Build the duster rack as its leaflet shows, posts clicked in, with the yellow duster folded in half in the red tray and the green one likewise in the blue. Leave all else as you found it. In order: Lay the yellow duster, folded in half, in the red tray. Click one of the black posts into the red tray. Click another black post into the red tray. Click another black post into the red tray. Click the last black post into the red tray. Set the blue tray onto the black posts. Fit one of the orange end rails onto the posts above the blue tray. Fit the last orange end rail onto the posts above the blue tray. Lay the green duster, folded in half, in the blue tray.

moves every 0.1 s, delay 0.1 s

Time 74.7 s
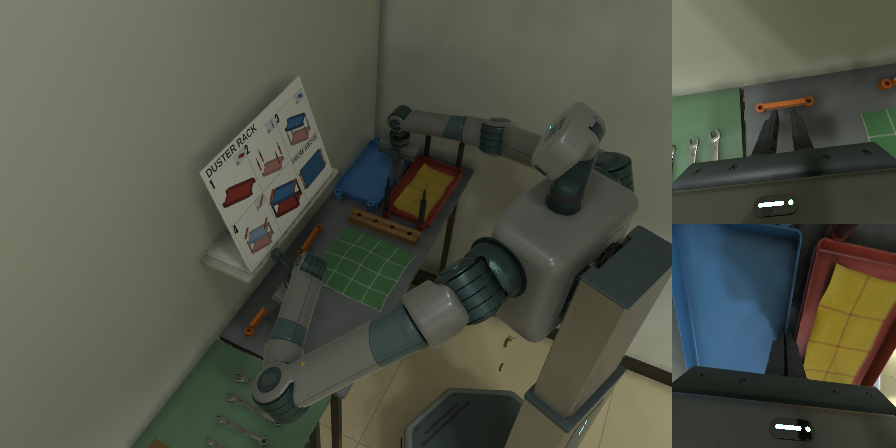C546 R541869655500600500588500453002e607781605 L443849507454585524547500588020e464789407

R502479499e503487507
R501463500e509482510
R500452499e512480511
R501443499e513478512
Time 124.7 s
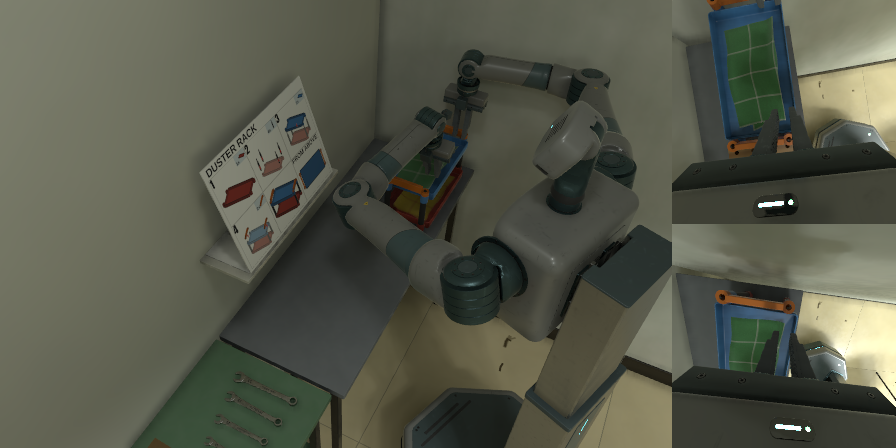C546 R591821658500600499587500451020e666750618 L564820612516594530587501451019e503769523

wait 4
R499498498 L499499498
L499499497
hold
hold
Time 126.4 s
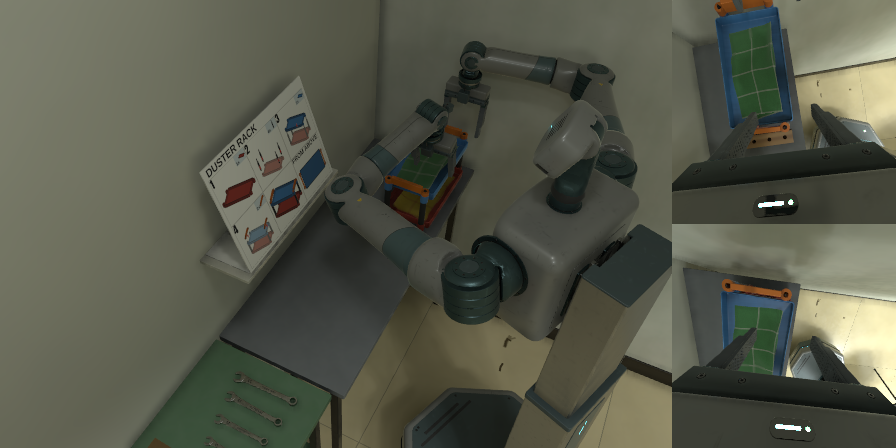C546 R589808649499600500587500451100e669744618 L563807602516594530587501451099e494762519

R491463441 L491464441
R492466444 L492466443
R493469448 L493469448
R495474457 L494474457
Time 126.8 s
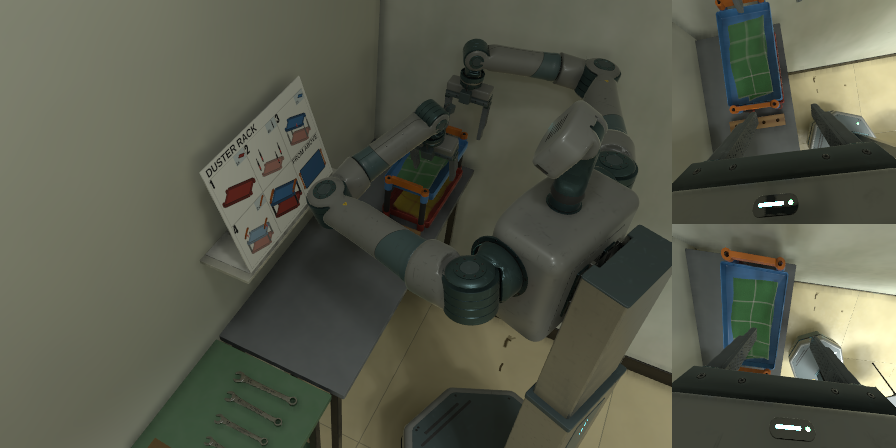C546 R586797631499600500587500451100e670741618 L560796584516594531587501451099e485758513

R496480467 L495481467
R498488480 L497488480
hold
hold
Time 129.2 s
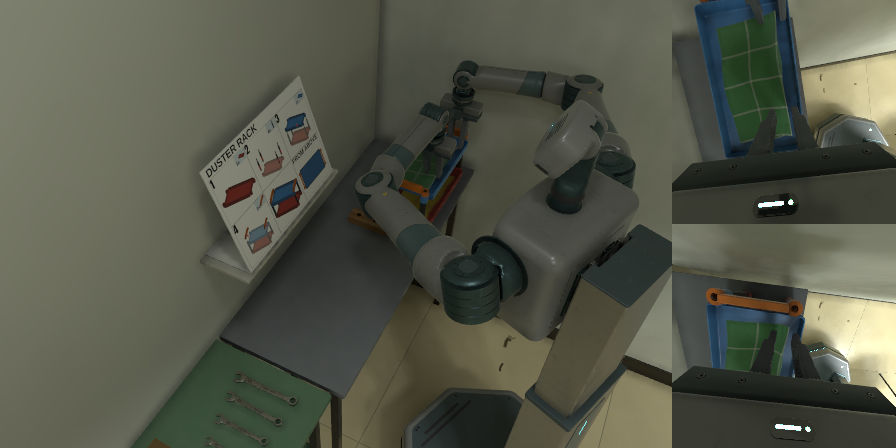C546 R588833659500600499587500451028e663755618 L566831620512597522587500451028e517769530

R500510498 L501511499
L501506498
hold
hold
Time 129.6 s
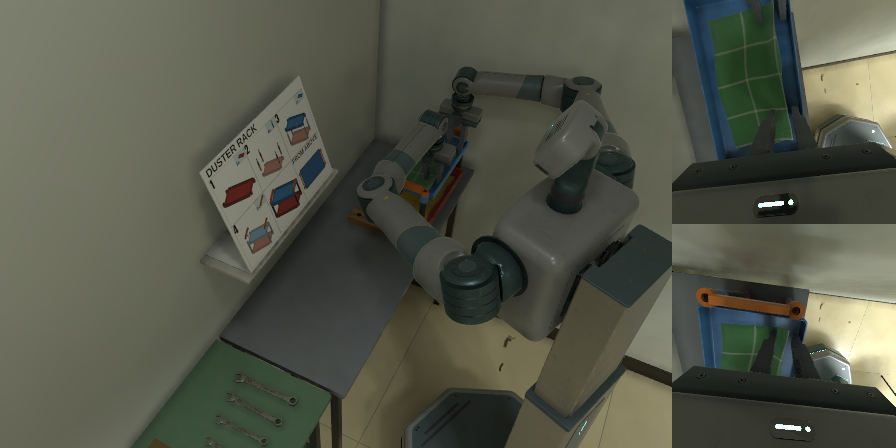C546 R588836659500600500587500451028e663756618 L566835621512597523587500451028e518771530

hold
hold
R500499499500500500472 L500499498500500500472
hold
hold
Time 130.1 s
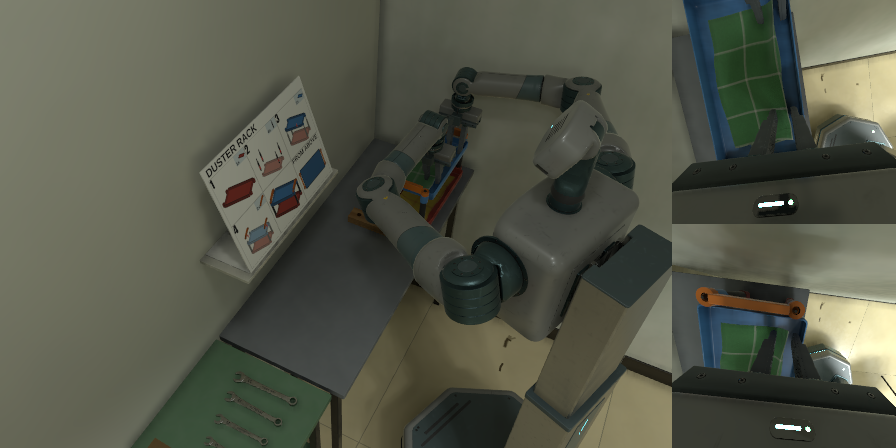C546 R588836659500600500587500451003e663756618 L566835620512597523587500451002e518771530

hold
R500497499 L499498499
R499492499 L498493499
R498484500 L498486500e500489503
R496478500 L497480500
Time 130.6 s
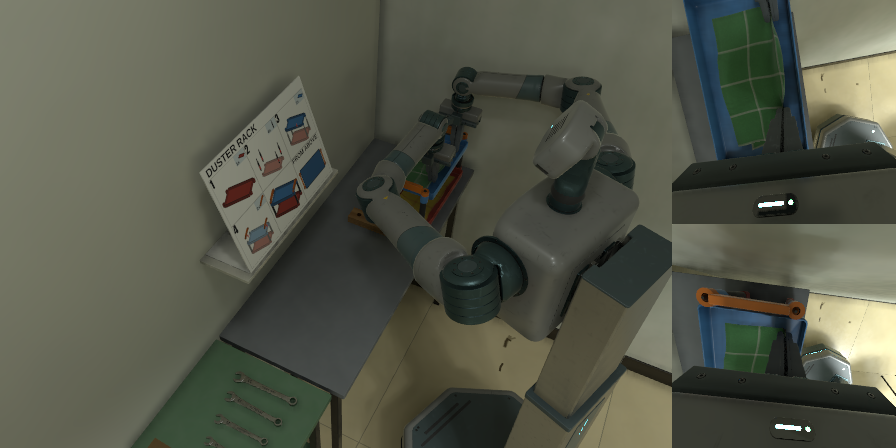C546 R588836659500600500587500451002e663756618 L566834620512597523587500451002e517770530

R496474501 L496476500
R496475501 L496477500
R497479501 L497480500
R497485500 L498487499
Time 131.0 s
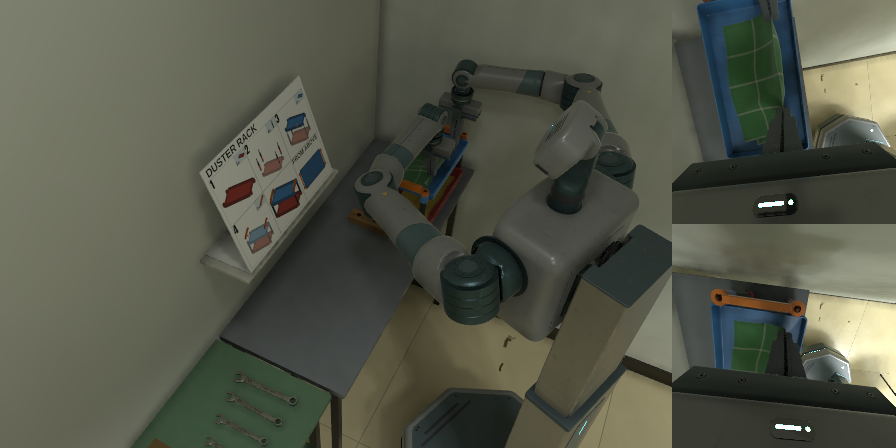C546 R587828659500600500587500451002e662753619 L565827621512597523587500451002e516766530

L499492499
hold
hold
hold
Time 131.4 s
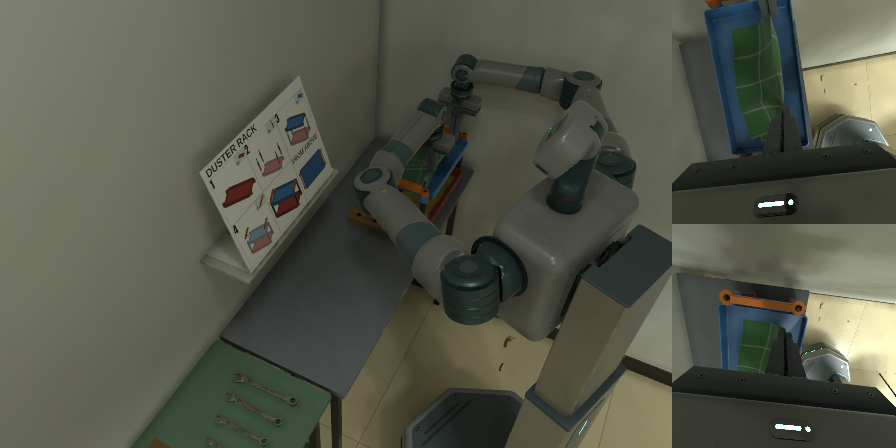C546 R586826660500600500587500451002e662752619 L564825621512597522587500451002e516765531

R494490502 L494490502
R487481506 L486481506
R478471511 L478471510
R472465513 L472465513
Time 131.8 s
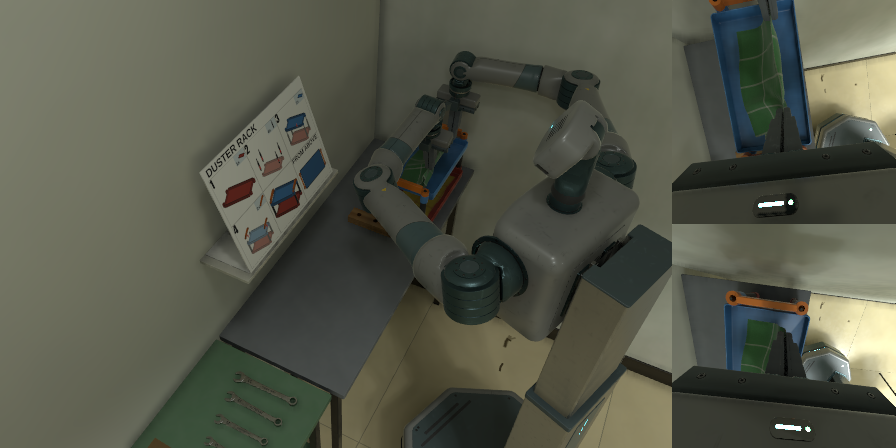C546 R583822662500600500587500451002e658751620 L561821623512597522587500451002e515762531

R468463516 L468463516
R466463517e452482503 L466464517
R465467518e449481501 L465467518
R465470518 L465471518
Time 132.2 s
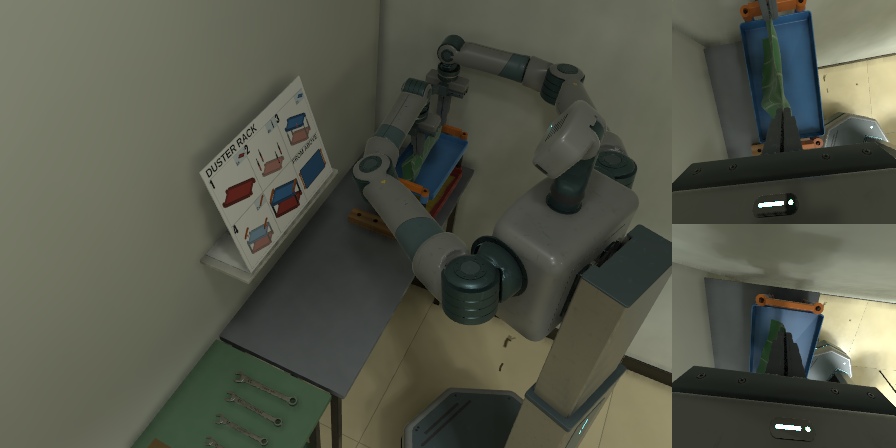C546 R573811667500600499587500451002e645745621 L551810629513597522587500451002e516754533

R469476516 L469476516
R474482513 L474482513
R483488508 L483488507
hold
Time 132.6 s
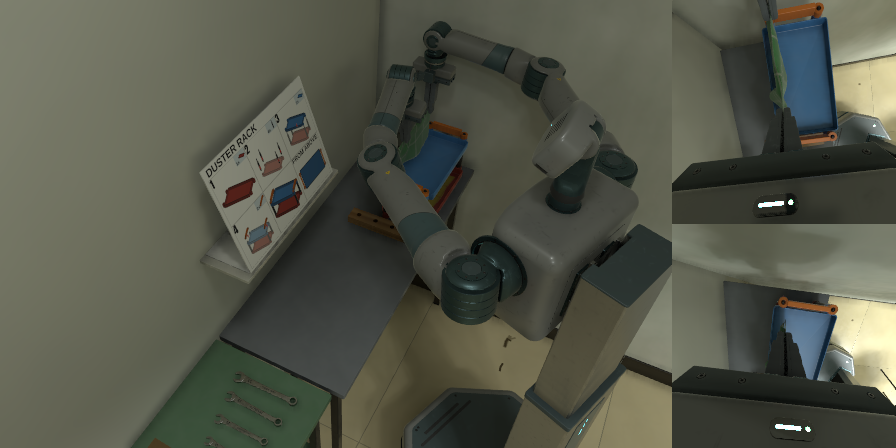C546 R564805672500600499587500451002e632741620 L542804634513597522587500451002e519748535

hold
hold
hold
hold
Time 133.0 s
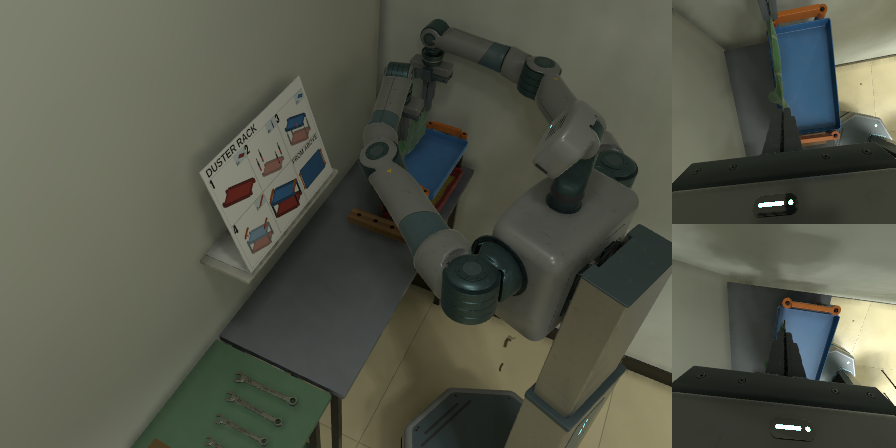C546 R563804673500600500587500451002e631741620 L541803634512597523587500451002e519747535

hold
hold
hold
hold
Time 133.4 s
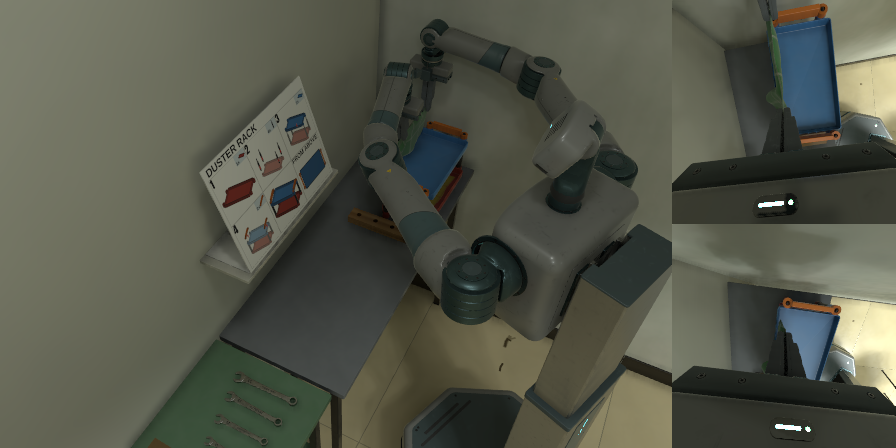C546 R563804673500600500587500451002e631741620 L541803634512597523587500451002e519747535

L500499497
hold
hold
hold
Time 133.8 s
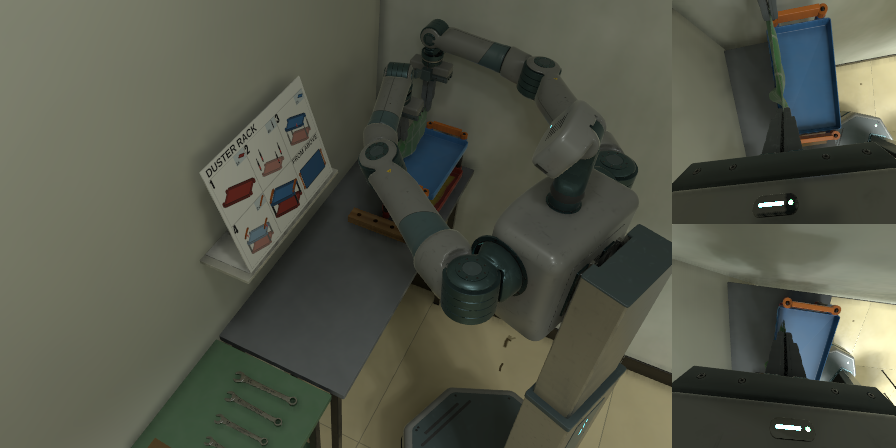C546 R563804673500600500587500451002e631741620 L541803634512597523587500451002e519747535

hold
hold
hold
hold
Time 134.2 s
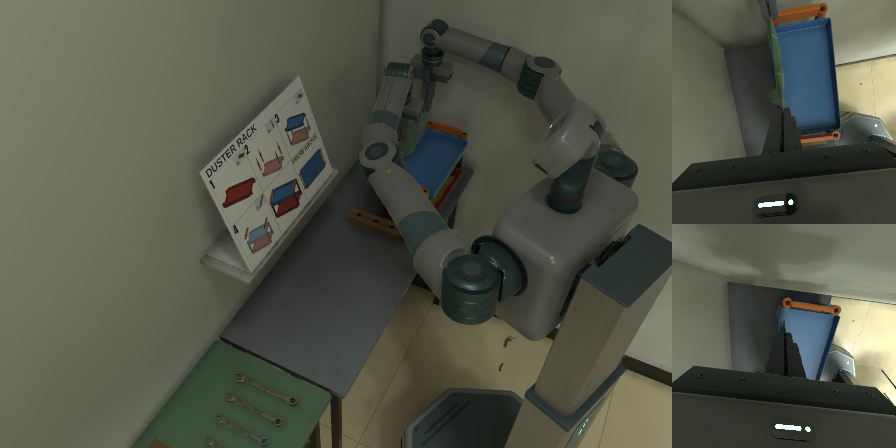C546 R563804673500600500587500451002e631741620 L541803634512597523587500451002e519747535

hold
hold
hold
hold
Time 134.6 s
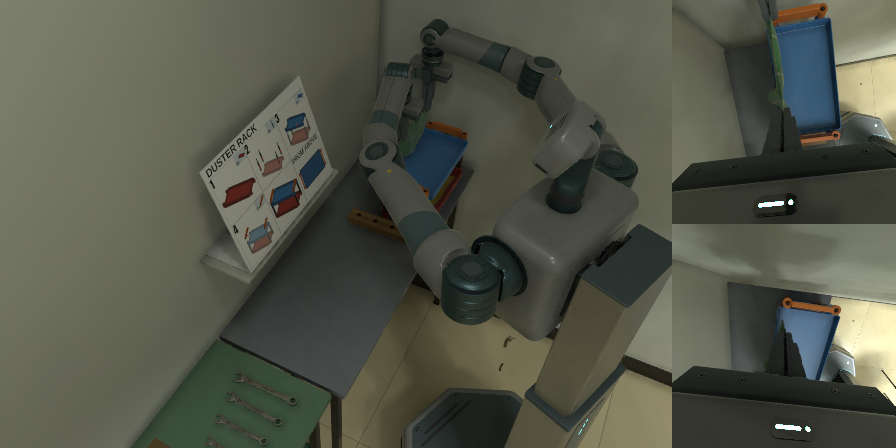C546 R563804673500600500587500451002e631741620 L541803634512597523587500451002e519747535

hold
hold
hold
hold
hold
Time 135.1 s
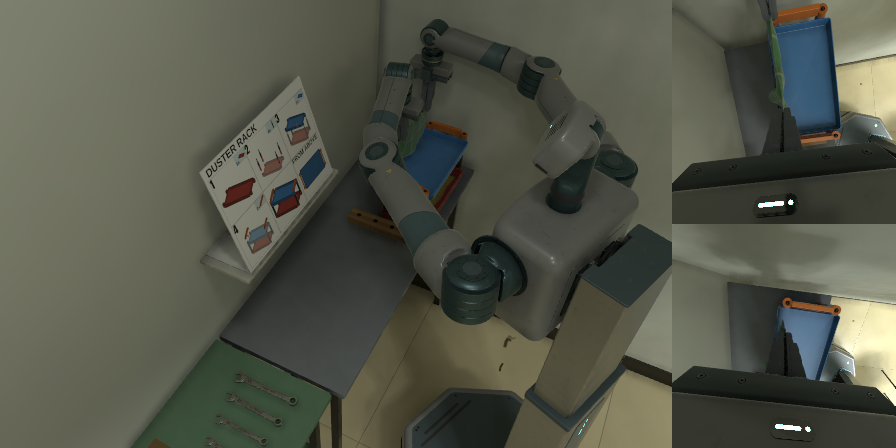C546 R563804673500600500587500451002e631741620 L541803634512597523587500451002e519747535

hold
hold
R499508499 L499509498
R499518499 L499518498
R505525496 L505526495
